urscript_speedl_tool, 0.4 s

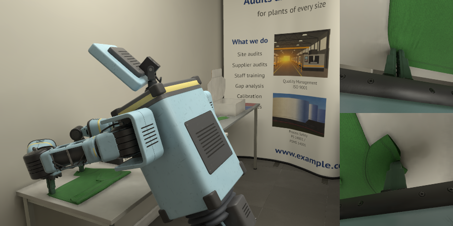R -514 600 1542, -1 100 0, -87 -1 49, 0. L -578 602 1287, 1 100 0, 87 -1 -49, 4. Base. Camera 616, -1 19 98, 100 4 0

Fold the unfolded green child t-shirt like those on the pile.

speedl(in_tool([0.001, -0.014, -0.038, 0.00, 0.00, 0.00]), a=5) # right
rq_move(252) # right
speedl(in_tool([0.000, 0.000, 0.000, 0.00, 0.00, 0.00]), a=5) # left
rq_move(243) # left
set_base([0.000, 0.000, 0.000])
